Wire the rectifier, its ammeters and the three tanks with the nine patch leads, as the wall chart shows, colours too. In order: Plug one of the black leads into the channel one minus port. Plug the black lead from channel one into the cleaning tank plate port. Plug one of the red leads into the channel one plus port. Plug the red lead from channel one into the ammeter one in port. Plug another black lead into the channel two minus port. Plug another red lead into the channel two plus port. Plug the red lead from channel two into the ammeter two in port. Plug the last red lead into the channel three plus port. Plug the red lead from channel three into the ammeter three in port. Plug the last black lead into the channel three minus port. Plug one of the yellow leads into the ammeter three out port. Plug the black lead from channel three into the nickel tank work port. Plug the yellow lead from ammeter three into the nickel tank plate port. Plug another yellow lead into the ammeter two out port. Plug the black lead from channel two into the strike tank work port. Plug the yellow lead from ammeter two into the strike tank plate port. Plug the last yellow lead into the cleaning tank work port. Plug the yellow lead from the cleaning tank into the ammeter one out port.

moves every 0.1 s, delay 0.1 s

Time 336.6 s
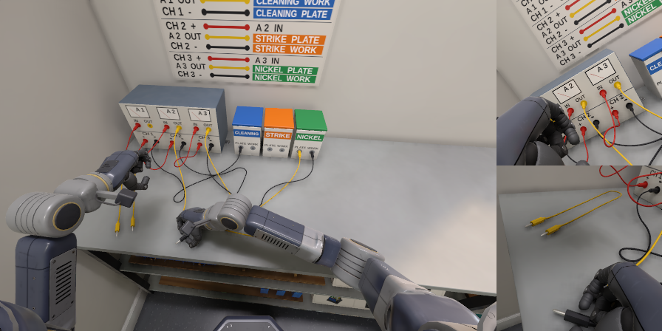C546 R451648314463587469435500576010t518529606i518565608m506544574r490540566l479540559e561621287 L431602339515587547500548412010t518471607i518435608m506456574r490460566l479461560e411629243 E500546

Rt499504500i500496500
Rt500505500
Ri501495500
Ri501495500
hold
Rt499501500i500495500
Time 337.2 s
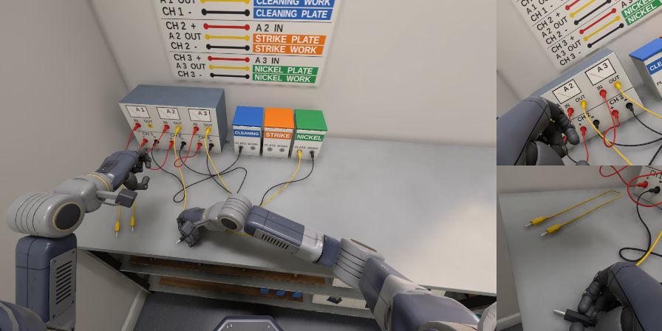C546 R451648314463587469435500576003t518533606i518560608m506544574r490540566l479540559e561621287 L431602339515587547500548412010t518471607i518435608m506456574r490460566l479461560e411629242 E500546

Ri499500500
Ri500498499
Rt500504498i501495498m500500497r500501498l500500498
Rt500505497i501493497r500500497
Rm500500497l501500497
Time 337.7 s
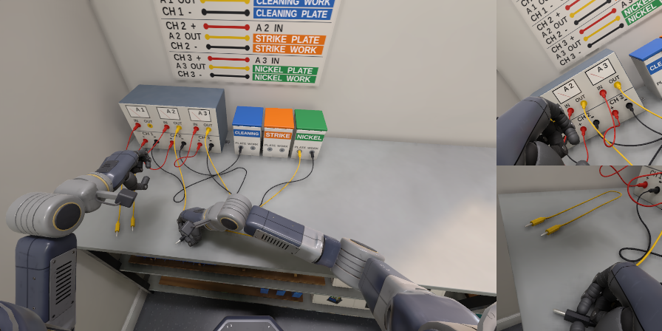C546 R451648314463587469435499576001t518534606i519557607m506544573r490540566l478540559e561621287 L431602339515587547500548412010t518471607i518435608m506456574r490460566l479461560e411629242 E500546

Rt500506498m500500497r500500497
Rm500500497r500500497l501501498
Rm500500497l501500498
Ri501494498m500500497r500500497l500500498
hold
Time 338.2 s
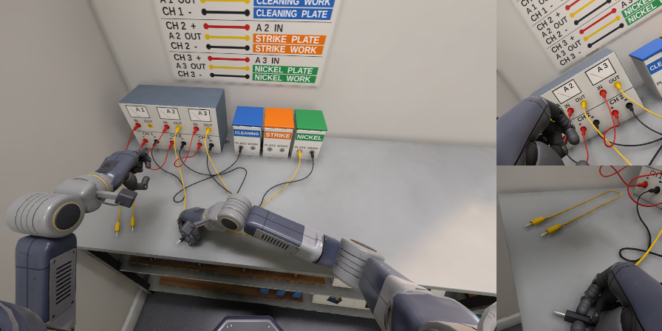C546 R451648314463587469435499576000t518535606i519556607m507544568r490540561l479540555e561621287 L431602339515587547500548412010t518471607i518435608m506456574r490460566l479461560e411629242 E500546

Ri501494497m500500497r500501497l500500498
R501499499
R503493501i501493497m500500497r500501498l500501498
R505487503i501494498m500501498r499501498
R508483507t501503499i501496499
R512480511500503500500i501497498m500501501r499501500
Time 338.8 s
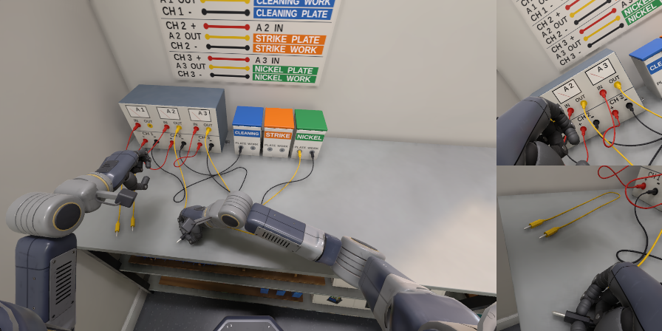C546 R452646315463587469435500576000t517535606i519556608m507544564r490541557l478541552e561621287 L431602339515587547500548412010t518471607i518435608m506456574r490460566l479461560e411629242 E500546

R516478514499508499500m500500502r500501501l500500501
R518477516498513498500t500503499m500499503r500500502
R519477516498519498500l501500502e504494505
R519477516497524498500
R519478517496526498500t500504498i500496498l501500500
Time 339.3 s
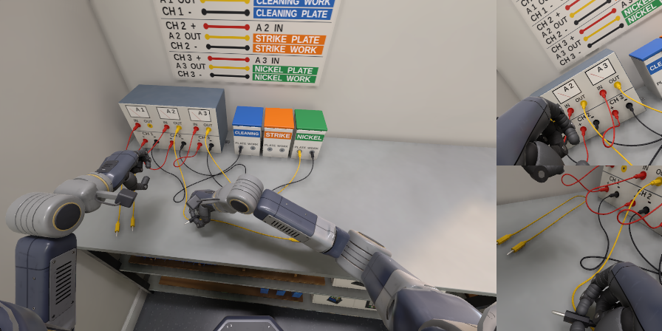C546 R460634323459588474452503587001t518534606i519556608m507544566r490542558l478541553e564618290 L431602339515587547500548412010t518471607i518435608m506456574r490460566l479461560e411629242 E500546

R520478517496528498500t500505498i500495498m500501499r500501499l500500499
R520479517496529498500t501506497m500501498r500501498
R522479518496529498500i501494497l500501498
R526478522495529499500t501507497m500500498r500501498e493487514
R532482524495529500500e497487512
